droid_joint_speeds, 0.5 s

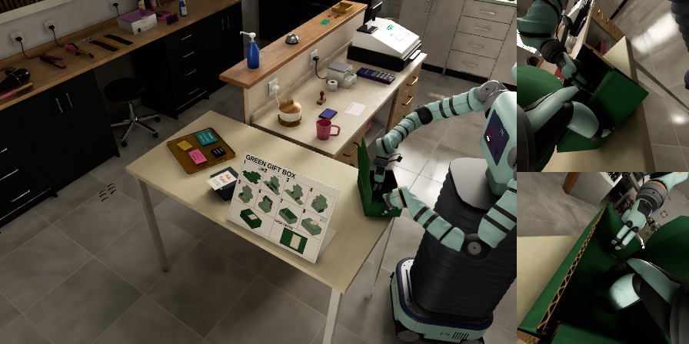R joints 45 33 -56 88 86 -61 -17, 445 -41 874, 7 -1 -100, 16 99 0, 20, tips 13 26 103, 17 60 104, 3 58 105. L joints 26 32 -33 101 79 -77 -22, 428 103 888, 18 3 -98, -16 99 0, 16, tips 12 -27 103, 18 -56 105, 4 -56 104. Torso joints 343. Base. Camera 728 1325 2113, 14 -74 -65, -99 -16 -2

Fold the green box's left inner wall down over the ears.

[0.00, 0.00, 0.00, -0.01, 0.00, 0.01, -0.01, 0.68, -0.003, -0.017, 0.004, 0.001, 0.006, 0.002, 0.000, 0.006, 0.002, 0.00, 0.01, 0.00, 0.02, 0.01, -0.01, 0.01, 1.00, 0.000, -0.001, 0.001, 0.000, 0.004, 0.001, 0.001, 0.006, -0.001, 0.000, 0.000, 0.000, 0.000]
